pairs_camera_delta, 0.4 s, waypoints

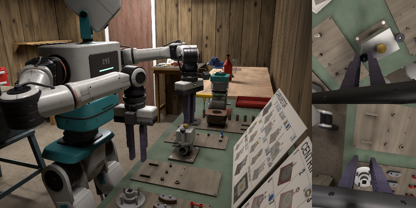R -58 167 811, 3 96 28, 93 7 -36, 29. L 134 67 1023, 3 96 28, -70 22 -68, 18. Base. Camera 480, -3 -96 -28

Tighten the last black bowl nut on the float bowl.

R: position x=+0 y=+0 z=+0 | L: position x=+0 y=+0 z=+0 rotation rx=+0.2 ry=+13.9 rz=+3.9 grip=-9 | base forward=+0 left=+0 turn_left=+0.0
